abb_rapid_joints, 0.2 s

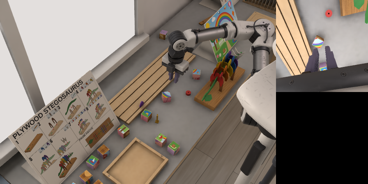R joints 53 107 -80 121 110 -90 143, 632 70 147, -1 0 -100, -96 -27 1, 18. Torso joints 530. Base. Camera -103 800 1232, 53 -38 -75, -59 -81 -1
MoveAbsJ [53.4,107.2,-80.0,120.7,110.2,-89.5,143.1], vmax, fine, tool0;
g_MoveTo 17.8;
Set_torso [529.5];
Set_base [0.0,0.0,0.0];

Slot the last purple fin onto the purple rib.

MoveAbsJ [43.7,106.2,-84.4,116.7,107.2,-87.3,147.7], vmax, fine, tool0;
